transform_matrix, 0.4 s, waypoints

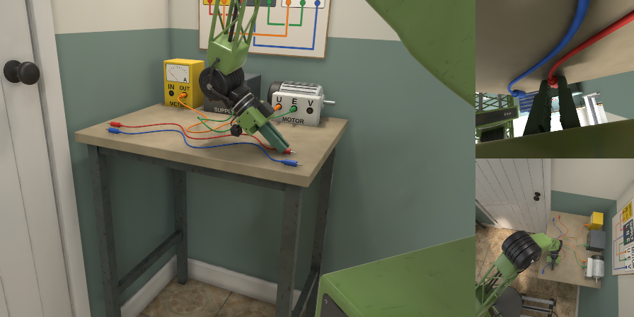R 717 -46 7, -53 -53 -67, 71 -70 0, 12. Base. Camera -90 436 336, 86 -37 -35, -39 -92 3
matrix: 0.468 0.711 -0.526 0.717 0.476 -0.704 -0.528 -0.046 -0.745 -0.003 -0.667 0.007; gripper: 0.012
base: 0.000 0.000 0.000

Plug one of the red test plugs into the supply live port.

matrix: 0.403 0.784 -0.473 0.752 0.515 -0.621 -0.591 -0.039 -0.757 -0.005 -0.654 0.047; gripper: 0.000
base: 0.000 0.000 -0.001
